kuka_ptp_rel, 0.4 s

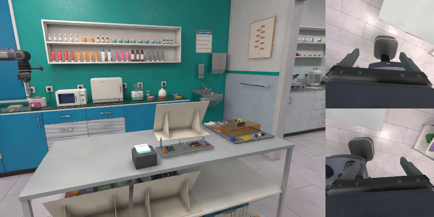R joints 33 -15 12 88 -16 99 -24, 268 -395 453, 0 0 -100, 0 -100 0, 110. L joints -19 14 4 87 -19 87 26, 419 152 385, 0 0 -100, 0 -100 0, 110. Torso joints 574. Base. Camera 466 -1311 537, 55 80 -23, 82 -57 -1

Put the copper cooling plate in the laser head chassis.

SET_base({forward 39.8, left 128.2, turn_left -1.34})
